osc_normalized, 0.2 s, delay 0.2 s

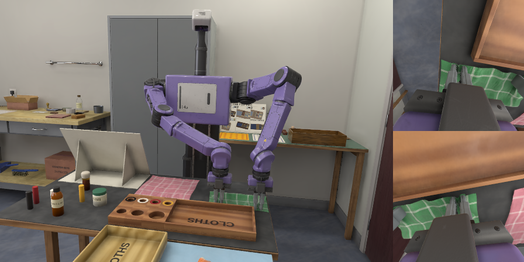R 441 165 15, 0 0 -100, 2 -100 0, 12. L 435 326 15, 0 0 -100, 3 -100 0, 12. Base. Camera 1502 260 533, -96 -18 -20, -19 98 3

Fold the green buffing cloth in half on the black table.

[0.003, -0.038, -0.001, 0.001, -0.003, -0.001, 0.41, 0.002, 0.040, 0.000, 0.000, 0.000, 0.000, 0.40, 0.000, 0.000, 0.000]
